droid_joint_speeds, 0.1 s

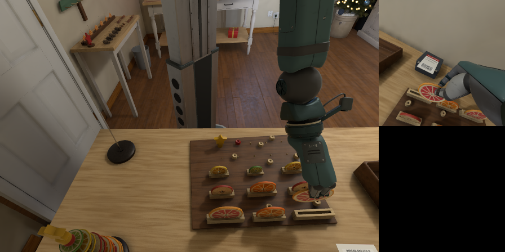R joints 31 88 69 -17 25, 622 -304 145, 20 18 -96, 63 -78 -1, 0, tips 15 40 124, 17 55 125, 7 44 66. Torso joints 981. Base. Camera 597 -620 564, -55 43 -71, 67 74 -7

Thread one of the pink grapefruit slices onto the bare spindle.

[0.35, -0.34, 0.95, -0.75, 1.09, 1.00, 0.000, 0.000, 0.000, 0.000, 0.000, 0.000, 0.000, 0.000, 0.000, 0.000, 0.000, 0.000, 0.00]
